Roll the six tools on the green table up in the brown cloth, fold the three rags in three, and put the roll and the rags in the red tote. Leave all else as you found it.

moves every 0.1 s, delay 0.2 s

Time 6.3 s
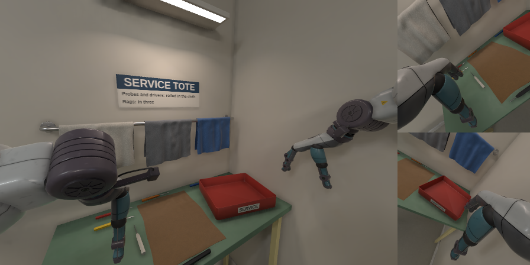C510 R600559379500600501460499592119t521486652i530630654m506630655e635460255 L451576333500600499540499408119t522514652i530370654m506370654e362538255 E476510

B501509489
B500504495
hold
hold
hold
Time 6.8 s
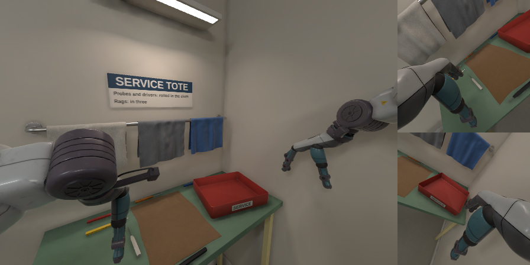C510 R600559379500600501460499592119t521486652i530630654m506630655e635459255 L451576333500600499540499408119t522514652i530370654m506370654e362538255 E476510

hold
hold
E503508
E510531
E519561
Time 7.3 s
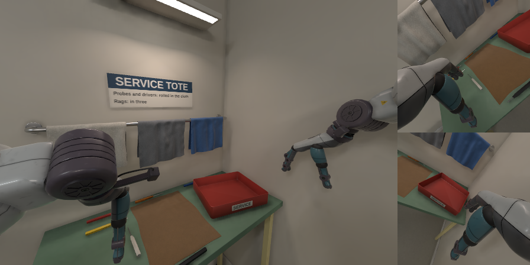C510 R600559379500600501460499592119t521486652i530630654m506630655e635459255 L451576333500600499540499408119t522514652i530370654m506370654e361538255 E476510

E525582
E525582
E518560
hold
hold
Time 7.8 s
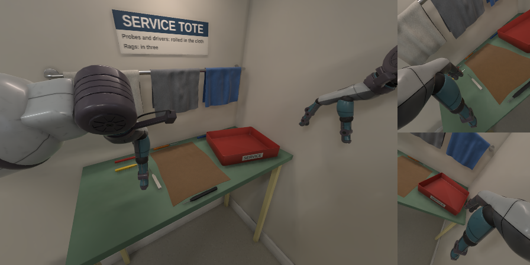C530 R616552369500600501470499595119t521486652i530630654m506630655e637452242 L463568339500600499530499405119t522514652i530370654m506370654e365531271 E482530

hold
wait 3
Rt500501500i500499500m500499500 L500501501500501500500t500499500i500501500m500501500
Rt500504501i500496501m500496500 L500502502500503500500t500496501i500504501m500505500
Rt500507501i500493501m500492500 L499505504500506500500t500493501i500507501m500508500
Rt500509501i500491501m500490500 L499506506500509500500t500491501i500509501m500510500
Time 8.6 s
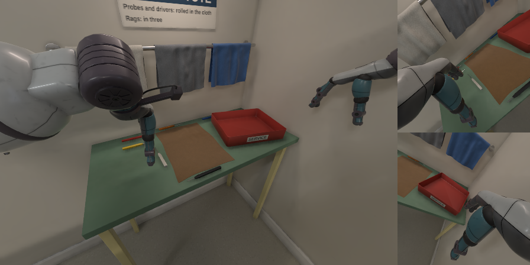C533 R618551367500600501471499596119t521487652i530628654m506630654e637451240 L465567341500600499527499404119t522513652i530372654m506370654e365530273 E483533

Rt500510500i500490500m500489500 L499508508500511500500t500490500i500510500m500510500
Rt500510500i500490500m500490500 L499509509500512500500t500490500i500510500m500510500
Rt500510500i500490500m500490500 L499510509500513500500t499490500i500510500m500510500
Rt500511500i500490500m500490500 L499509509501513499500t499489500i500510500m500511500
Rt500511500i500490500m500489500 L499509509501513499500t500489500i500510500m500511500
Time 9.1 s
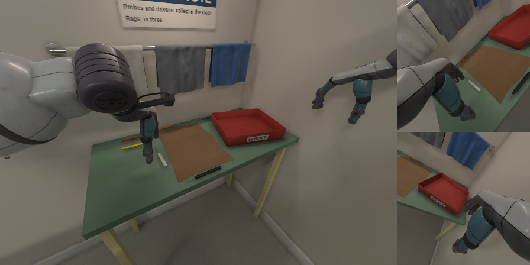C533 R618551367500600501471499596091t522502653i530613655m506614654e637451240 L464571344499600499510499400090t522498653i530387655m506386654e363535271 E483533

Rt500511500i500490500m500489500 L498510509500513499500t500489500i500510500m500511500e494507492
Rt500510500i500490500m500489500 L499509509500513500500t500490500i500510500m500510500
Rt500509500i500489500m500489500 L499509509500513500500t500491500i500511500m500510500
Rt500509500i500489500m500489500 L499510510501513499500t500491500i500511500m500511500
Rt500509500m500490500 L499510510501513499500t500491500i500507500m500511500
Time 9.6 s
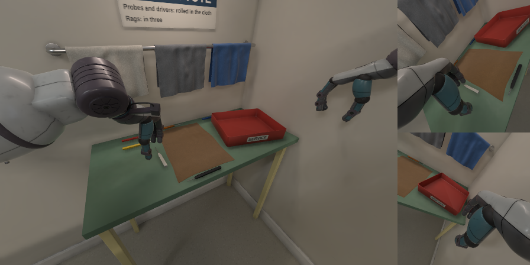C533 R618551367500600501471499596057t522519653i530596655m506596655e637451240 L464576349499600499485499401057t521481653i530404655m506404654e360539268 E483533

Rt500509500i500494500m500495500 L498510509500513499500t500491500i500506500m500505500
Rt500499500i500497500m500499500 L499509509500513500500t500497500i500505500m500504500
Rt500507498i500491498m500496499 L499510509500513500500t500497500
Rt500501500i500498500m500498500 L500509509500513500500t500498499i500503499
Rt500504500 L499510509500513499500t501490498i500507498m500504499e500505499
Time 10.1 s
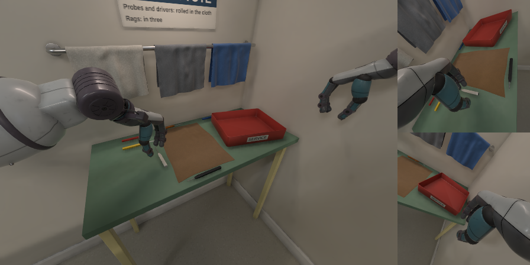C533 R618551367500600501471499596037t521528653i530585655m506586655e637451240 L464581354499600500462499407034t521470653i530416655m506416655e360543266 E483533

Rt501508499i500496499m500497499 L499510509500513499500t500498500i500499500m499500500
Rt500500501i500501500m500499500 L498509509500512499500t500497500i500501500m500501500
Rt499499500m500501500 L499510509500513500500t500503501i500497501m500498500
Rt499497501 L499509509501513500500
L500510509500513500500m500499500
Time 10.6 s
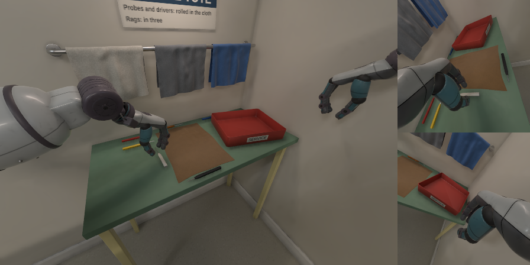C533 R618551367500600501471500596027t522534653i530581654m506582654e637451240 L463586359500600499442500419026t522465653i530419654m506418654e360547267 E483533

L499510509500513500500t500501500i500499500
L499509510500513500500
L499509509500513499500
L500510509500512499500
L499509508500511500500e506505507
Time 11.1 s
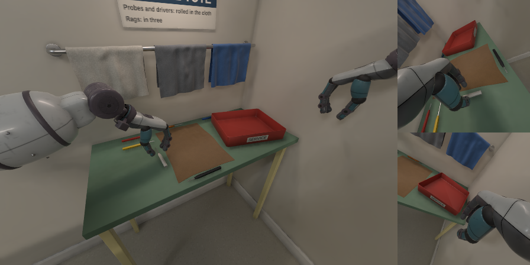C533 R618551367500600501471499596030t521533654i530583655m506584654e637451240 L463591364500600500424500435030t522467653i530417655m506417654e363552270 E483533

L500507507500510500500e506501508
L500505505500507500500e504502505
L500504503500504500500
L499501501500502500500
hold
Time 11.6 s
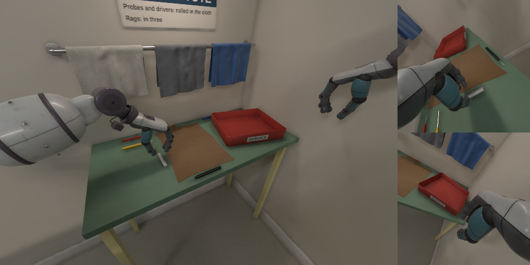C533 R618551367500600501471500596030t521533654i530583655m506584654e637451240 L463594367500600500414500449030t522467653i530417655m506417654e365553272 E483533

hold
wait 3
R499501501501500501500
R499501502502500502500
R498502502503500504500
R497502503504500505500e511510496
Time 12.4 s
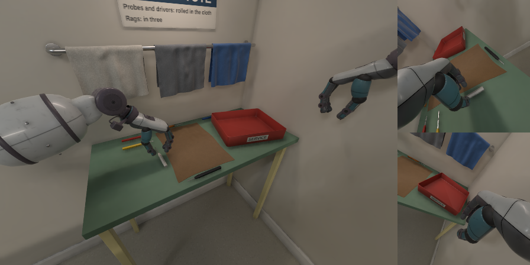C533 R618551368500600501471499596030t521533654i530583655m506584654e638451240 L463595367500600500413500450030t522467653i530417655m506417654e366553273 E483533

R496504504506500506500e513512496 L501500500
R496504506507500507500e515515496
R495504506507500508500e518519495
R494505507508500508500e521523495
R493505509509501509500e523526495
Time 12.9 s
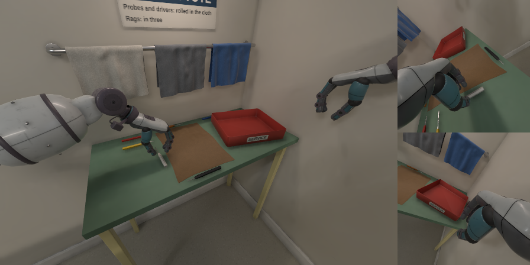C533 R615552370489599511472487595030t521533654i530583655m506584654e646459237 L463595367501600500413500450030t522467653i530417655m506417654e366554273 E483533

R492505510510502510500e524529496
R491505511510502511500e524532497
R491506512511503511500e524535498
R489507512511504510500
R488507513510505510500
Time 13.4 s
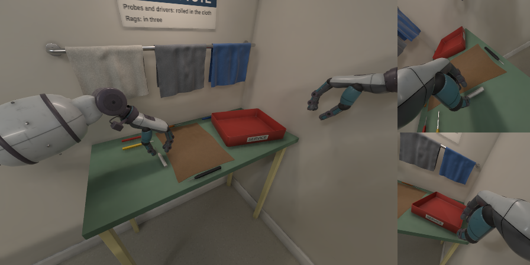C533 R611554375475593526478469592030t521533654i530583655m506584654e655470236 L463595367501600500413501450030t522467653i530417655m506417654e366553273 E483533

R487508514509505510500
R485510514509506510500
R483511514508506510500e520548510
R480512514506507509500e518551513
R478514514504507508500e514549517
